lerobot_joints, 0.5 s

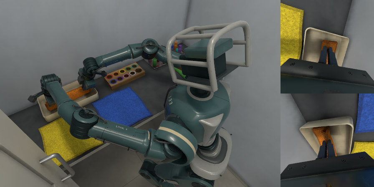R joints 108 -8 -108 50 -83 68 -6, 621 82 68, 44 7 -90, -82 43 -37, 4. L joints 110 23 -120 50 -77 63 91, 706 253 68, 44 7 -90, 82 -43 37, 6. Torso joints 245. Base. Camera -5 513 781, 34 -57 -75, -87 -50 -2
{"right_j1.pos": 107.7, "right_j2.pos": -8.2, "right_j3.pos": -108.3, "right_j4.pos": 50.2, "right_j5.pos": -83.3, "right_j6.pos": 68.3, "right_j7.pos": -5.9, "right_grip.pos": 4, "left_j1.pos": 109.7, "left_j2.pos": 22.8, "left_j3.pos": -120.2, "left_j4.pos": 50.5, "left_j5.pos": -76.7, "left_j6.pos": 63.0, "left_j7.pos": 91.4, "left_grip.pos": 5, "t1.pos": 244.6, "forward.pos": 0.0, "left.pos": 0.0, "turn_left.pos": 0.0}

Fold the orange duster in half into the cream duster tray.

{"right_j1.pos": 106.2, "right_j2.pos": -7.9, "right_j3.pos": -107.0, "right_j4.pos": 49.8, "right_j5.pos": -81.4, "right_j6.pos": 68.9, "right_j7.pos": -7.0, "right_grip.pos": 0, "left_j1.pos": 109.2, "left_j2.pos": 22.5, "left_j3.pos": -120.7, "left_j4.pos": 50.3, "left_j5.pos": -76.3, "left_j6.pos": 65.6, "left_j7.pos": 90.6, "left_grip.pos": 7, "t1.pos": 244.6, "forward.pos": -0.2, "left.pos": 0.1, "turn_left.pos": 0.0}
